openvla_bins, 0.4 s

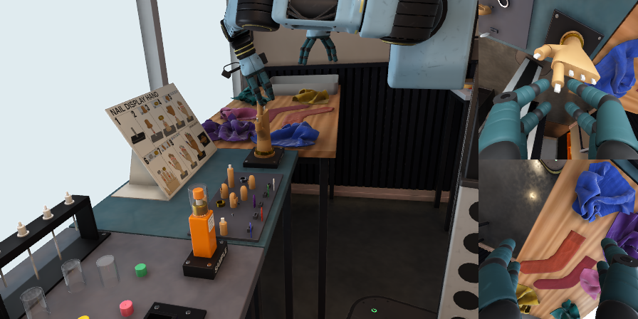R 307 -390 1385, 7 93 36, -96 16 -24, 112, tips 19 -66 131, 19 66 131, -19 66 131, -19 -66 131. L 78 -190 1085, 41 85 32, -11 -31 95, 22, tips 18 19 131, 19 -19 131, -19 -18 131, -19 18 131. Base. Camera 1275, -7 -93 -36

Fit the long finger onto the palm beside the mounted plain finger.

128 128 128 128 128 128 255 128 128 128 128 128 128 128 128 128 128 128 128 119 111 110 127 106 126 59 128 129 128 128 126 128 128 127 128 128 129 128 128 128 128
